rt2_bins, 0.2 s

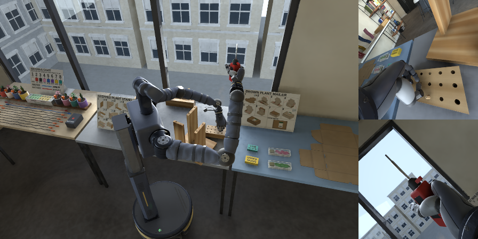R 547 -48 1532, -15 99 7, 95 13 28, 0, tips 24 33 125, 21 47 113, 6 33 95, -8 32 95, -26 44 104. L 597 117 849, 0 0 -100, 11 99 0, 0, tips 18 -35 106, 19 -54 108, 6 -44 68, -10 -41 60, -21 -40 54. Base. Camera -78 -1076 2225, 21 71 -67, 93 -35 -8

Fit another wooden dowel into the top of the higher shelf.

0 128 128 128 128 128 128 255 128 128 128 128 128 128 128 128 128 128 128 128 128 128 128 128 128 144 128 128 128 255 128 128 128 128 128 128 128 128 128 128 128 128 128 128 128 128 128 128
